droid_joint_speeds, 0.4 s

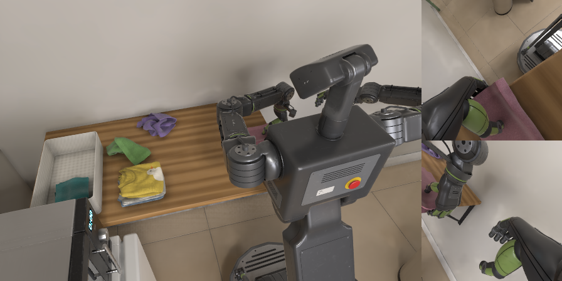R joints 58 93 -75 128 54 -26 32, 419 -315 997, 24 10 -96, 89 37 26, 52, tips 15 13 124, 21 80 125, 4 80 125, -13 81 122, -28 83 109. L joints 76 -7 -93 65 78 -86 -20, 435 -72 902, 4 64 -77, 5 76 64, 55, tips 15 -13 124, 21 -83 126, 4 -83 126, -13 -83 121, -28 -82 109. Torso joints 477. Base. Camera -444 442 1863, 68 -19 -71, -29 -96 -3

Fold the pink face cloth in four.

[0.00, 0.00, 0.00, 0.00, -0.01, -0.01, 0.01, 0.45, 0.000, 0.000, 0.000, 0.000, 0.000, 0.000, 0.000, 0.000, 0.000, 0.000, 0.000, 0.000, 0.000, 0.000, 0.000, 0.04, 0.01, 0.04, 0.04, 0.02, -0.05, 0.01, 0.69, 0.000, -0.016, -0.002, 0.000, 0.011, -0.002, 0.000, 0.007, 0.000, 0.000, -0.002, 0.000, 0.000, 0.014, 0.000, 0.000, 0.000, 0.000, 0.000]
